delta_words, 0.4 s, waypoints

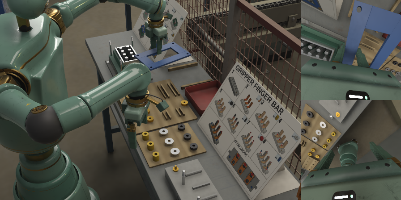R -56 822 907, -1 100 0, -26 -1 -97, 110. L 5 885 1522, 0 100 0, 53 0 -85, 35. Base. Camera 1041, -1 61 79, 100 2 0

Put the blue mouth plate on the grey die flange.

R right 0 L left 31 up 2 away 15 cw 28 tipright 1 close 35 B500500500
